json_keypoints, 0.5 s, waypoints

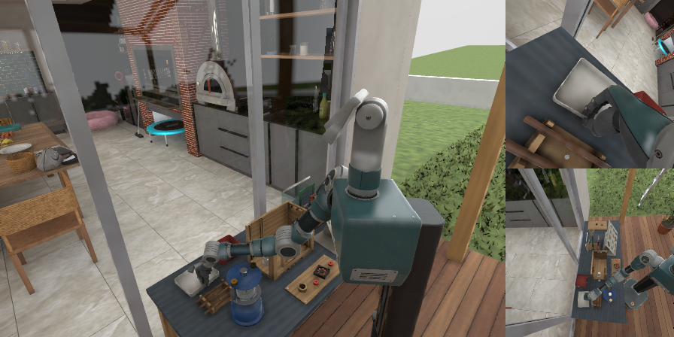R 612 -275 782, -14 11 -98, 78 -60 -18, 0, tips 16 40 124, 24 52 125, 8 52 124, -10 40 63, -21 39 57. Base. Camera 229 650 1803, 13 -89 -43, -99 -12 -5
{"arm": {"points": [629.4, -287.7, 899.6, 604.2, -268.6, 783.4, 619.8, -280.5, 779.8], "thumb": [15.5, 40.1, 124.0], "index": [23.8, 51.9, 125.5], "middle": [7.5, 52.5, 123.6], "ring": [-9.5, 40.1, 63.0], "little": [-20.9, 39.3, 56.9]}, "base": [0.0, 0.0, 0.000]}

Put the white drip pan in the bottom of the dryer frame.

{"arm": {"points": [620.8, -280.6, 939.0, 603.1, -268.1, 820.5, 618.9, -280.1, 818.6], "thumb": [20.5, 78.6, 101.2], "index": [17.8, 31.5, 115.6], "middle": [4.5, 36.2, 114.6], "ring": [-9.5, 40.1, 59.1], "little": [-20.8, 39.9, 53.6]}}
